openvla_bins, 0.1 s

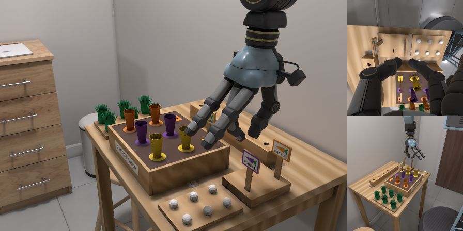R 154 30 674, -5 92 39, -86 16 -48, 14, tips 0 -20 176, 30 124 157, 0 18 178, -30 122 159. Camera 472, 0 -91 -42

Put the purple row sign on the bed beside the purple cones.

130 131 125 128 128 128 23 128 128 128 128 128 128 128 128 128 128 128 128
